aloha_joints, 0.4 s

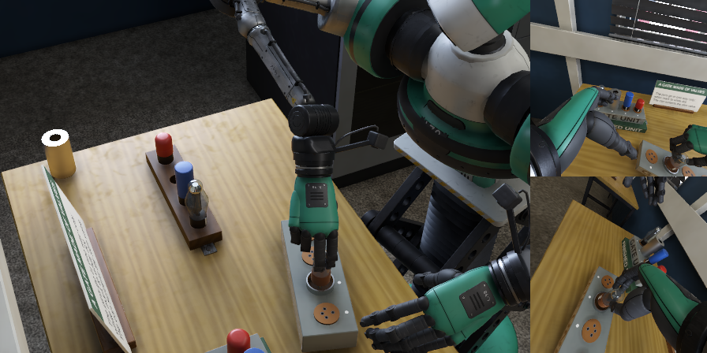R joints -58 146 71 120 81 -43 39, 416 48 130, 1 2 -100, 58 81 2, 21, tips 15 30 124, 24 67 125, 6 66 125, -10 43 56, -22 42 51. L joints 25 41 22 128 72 -87 50, 466 255 259, 20 -71 -68, -98 -18 -10, 96, tips 15 12 123, 21 -106 124, 4 -106 125, -13 -107 122, -28 -104 102. Torso joints 232. Base. Camera 974 650 1080, -43 -58 -69, -81 59 0
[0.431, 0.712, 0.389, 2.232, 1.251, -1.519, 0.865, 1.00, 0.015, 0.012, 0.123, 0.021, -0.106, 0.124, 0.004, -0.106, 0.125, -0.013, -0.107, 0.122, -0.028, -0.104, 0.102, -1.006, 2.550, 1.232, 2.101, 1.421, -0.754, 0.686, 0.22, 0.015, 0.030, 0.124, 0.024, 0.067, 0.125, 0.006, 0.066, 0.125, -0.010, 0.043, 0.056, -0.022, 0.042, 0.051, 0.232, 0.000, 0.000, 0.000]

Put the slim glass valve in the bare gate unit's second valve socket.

[0.432, 0.712, 0.388, 2.229, 1.250, -1.518, 0.865, 1.00, 0.015, 0.012, 0.123, 0.021, -0.106, 0.124, 0.004, -0.106, 0.125, -0.013, -0.107, 0.122, -0.028, -0.104, 0.102, -1.024, 2.558, 1.210, 2.101, 1.378, -0.734, 0.709, 0.07, 0.015, 0.046, 0.119, 0.023, 0.059, 0.123, 0.006, 0.057, 0.122, -0.010, 0.044, 0.055, -0.021, 0.041, 0.052, 0.232, 0.000, 0.000, 0.000]
